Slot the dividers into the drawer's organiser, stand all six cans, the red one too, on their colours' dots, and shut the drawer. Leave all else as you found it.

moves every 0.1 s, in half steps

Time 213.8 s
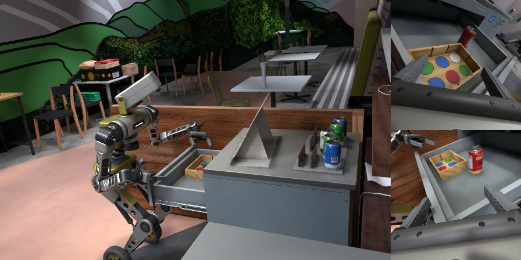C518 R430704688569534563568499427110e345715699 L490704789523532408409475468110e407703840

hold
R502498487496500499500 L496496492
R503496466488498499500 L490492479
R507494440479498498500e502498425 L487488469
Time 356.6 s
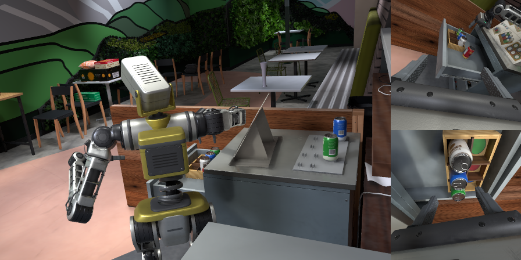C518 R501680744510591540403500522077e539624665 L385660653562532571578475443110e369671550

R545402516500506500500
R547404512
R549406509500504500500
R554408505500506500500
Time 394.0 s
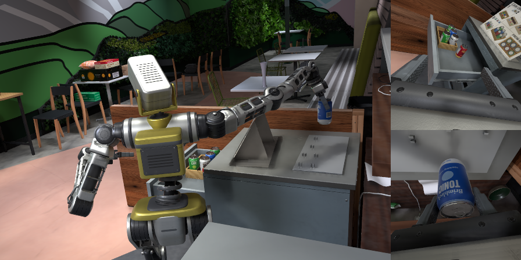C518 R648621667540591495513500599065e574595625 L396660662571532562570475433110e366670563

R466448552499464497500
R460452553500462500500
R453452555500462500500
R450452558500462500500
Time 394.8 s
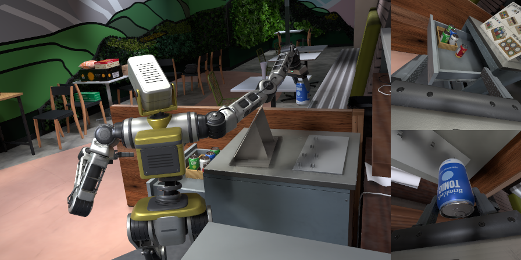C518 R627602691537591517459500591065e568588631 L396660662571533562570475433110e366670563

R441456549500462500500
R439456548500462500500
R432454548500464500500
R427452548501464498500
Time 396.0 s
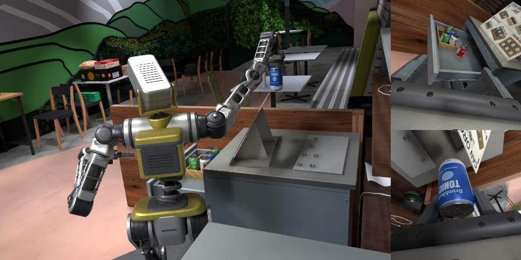C518 R598584710524591533419500558065e554575641 L396660662571533562570475433110e366670563

hold
R498498499
B500500505
B500500513
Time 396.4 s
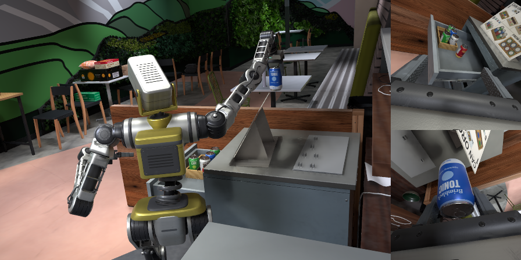C518 R597584711524591534418500558065e554575641 L396660662571533563570475433110e366670562

B500500522
B500500531
R497498501 B500500540
L498500499 B500500549
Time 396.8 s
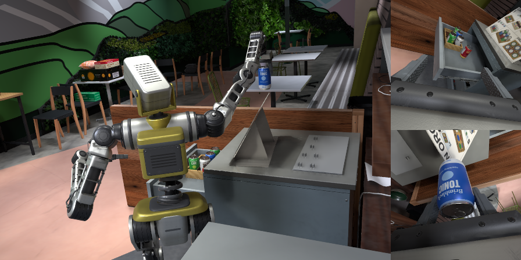C518 R582584725520591536413500549065e548576650 L387660655564533569577475441110e368670555

B500500556
R497496501 B500500562
B500500568
B500500573
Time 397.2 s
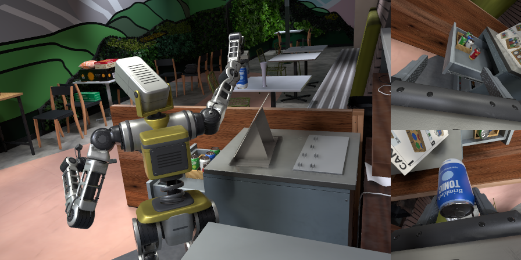C518 R552584747513591539405500532065e532575666 L374660641550533580586475457110e373670539

R498496499 B500500577
L499500497 B500500580
B500500582
B500500583
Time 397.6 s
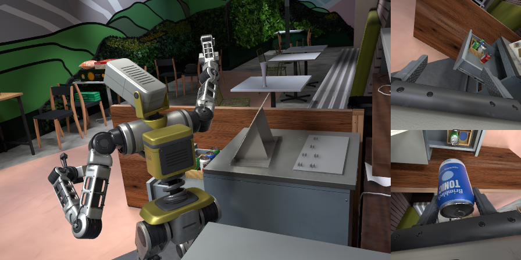C518 R508584765503591541400500508065e509575682 L361660620529533590594475478110e385670521

R499498497 B500500583
B500500581
B500500579
B500500576
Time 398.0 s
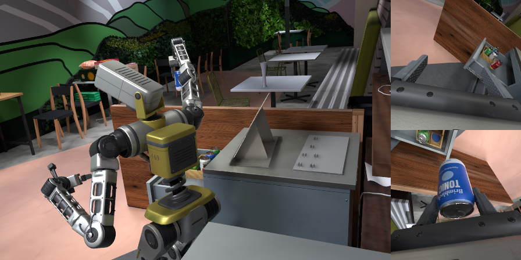C518 R462584773494591540401500484065e483575692 L353660596507532594597475502110e400670506

B500500572
R501496498 B500500566
B500500559
B500500552
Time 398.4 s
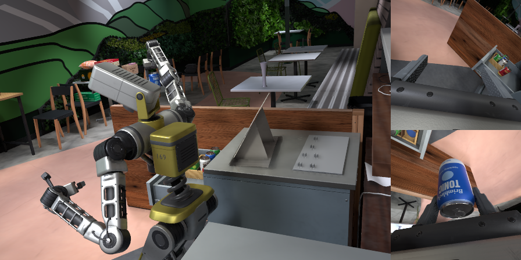C518 R425584771486591539406500466065e459575696 L352660577489532594595475520110e416670497

L499500502 B500500545
R503496499 B500500537
B500500529
R503498499 L502500501 B500500519
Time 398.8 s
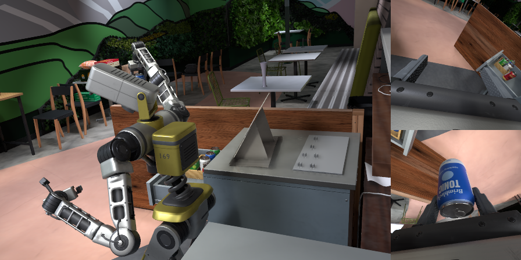C518 R405584767482591537410500456065e446575695 L352660567479532592592475530110e425670493

R503498499 B500500510
R504498501 B504500499
B513500486
B527499471
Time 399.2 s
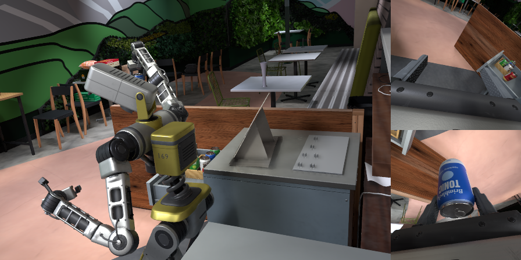C518 R406584769483591537409500458065e444575697 L349660570481532593593475528110e423670494

R499502502 L498502503 B540498458
R501502503 B551498447
L498500503 B558497439
B562496434
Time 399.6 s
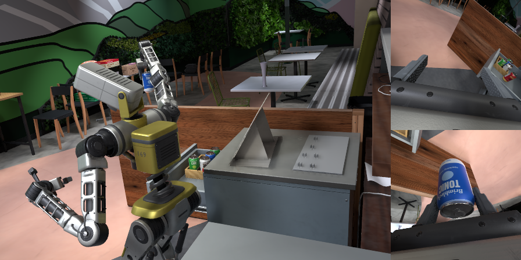C518 R419584786489591540404500473065e445576707 L330660599496532595596475512110e394671510

R501498498 B563496433
B561497435
B556497440
B548497449
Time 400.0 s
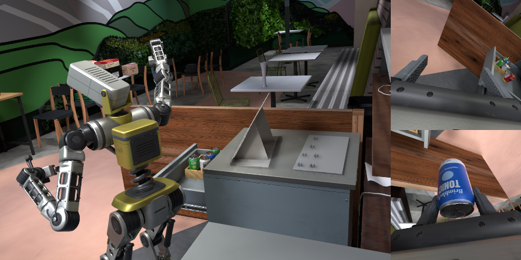C518 R437584802497591541400500491065e448576720 L314660635514533594597475494110e359671537

B537498460
R501496498 B525499473
R498494496 L501498496 B511500487
L501498496
